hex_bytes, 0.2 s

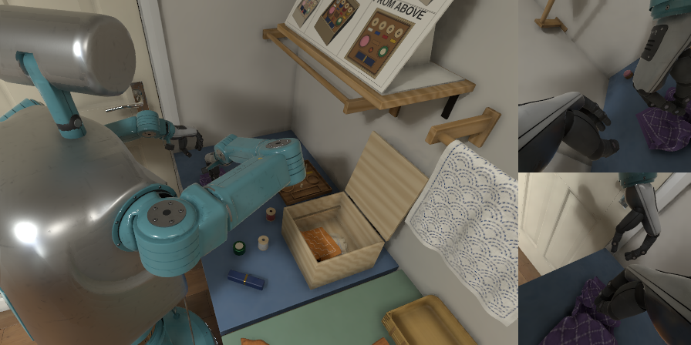R -147 754 813, 0 100 -1, -50 0 86, 0, tips 14 45 123, 22 51 125, 4 50 125. L -231 702 905, 12 98 13, -66 18 -73, 28, tips 15 -25 124, 21 -68 125, 4 -68 125. Base. Camera 807, 1 67 75, 100 -2 0

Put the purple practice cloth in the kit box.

7FB7FB7F8800800800FFF7F97C381780181C80A7F1812807800800800800800800B6A800800800800800800800800800800800800
